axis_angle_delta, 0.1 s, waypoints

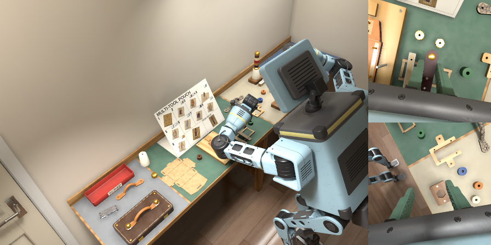R 505 -299 1023, 6 32 -95, 98 -21 -1, 60. L 531 20 903, 36 3 -93, 8 -100 -1, 23. Base. Camera -365 1059 2213, 59 -43 -68, -66 -74 -11

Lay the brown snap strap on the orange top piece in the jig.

right position: 0.0 0.1 -0.1
left position: 3.1 6.6 0.2; rotation: -0.22 -0.16 0.96 0.9; gripper: 1.8
base: 0.0 0.0 0.0
